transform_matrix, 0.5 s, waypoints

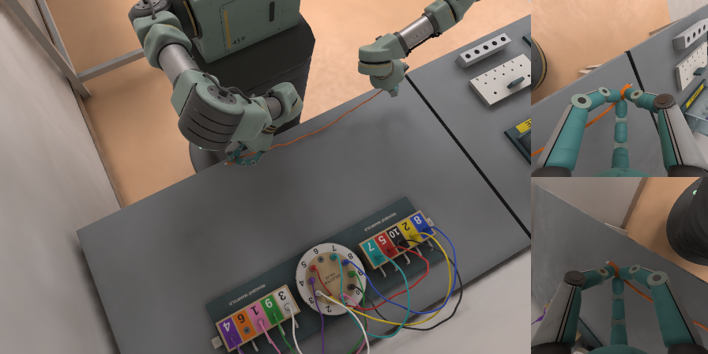R 314 -166 898, -4 -55 -84, 9 83 -55, 7, tips 0 -16 146, 9 2 143, -8 2 144. L 319 355 898, -2 56 -83, -8 82 56, 7, tips 0 17 147, 9 -1 143, -8 -1 143. Base. Camera 716 -299 1868, -30 17 -94, 48 88 0
right matrix: -0.995 0.093 -0.037 0.314 0.098 0.831 -0.547 -0.166 -0.020 -0.548 -0.836 0.898; gripper: 0.007; thumb: 0.000 -0.016 0.146; index: 0.009 0.002 0.143; middle: -0.008 0.002 0.144
left matrix: -0.996 -0.084 -0.016 0.319 -0.078 0.823 0.563 0.355 -0.034 0.562 -0.826 0.898; gripper: 0.007; thumb: 0.000 0.017 0.147; index: 0.009 -0.001 0.143; middle: -0.008 -0.001 0.143
base: 0.000 0.000 0.000

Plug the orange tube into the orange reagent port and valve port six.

right matrix: -0.914 0.393 -0.104 0.368 0.406 0.868 -0.286 -0.200 -0.022 -0.304 -0.953 0.978; gripper: 0.000; thumb: 0.000 -0.015 0.146; index: -0.003 -0.001 0.136; middle: 0.004 -0.001 0.137
left matrix: -0.904 -0.421 -0.077 0.360 -0.422 0.846 0.326 0.271 -0.072 0.328 -0.942 0.979; gripper: 0.000; thumb: 0.000 0.014 0.146; index: -0.004 0.002 0.135; middle: 0.005 0.002 0.134
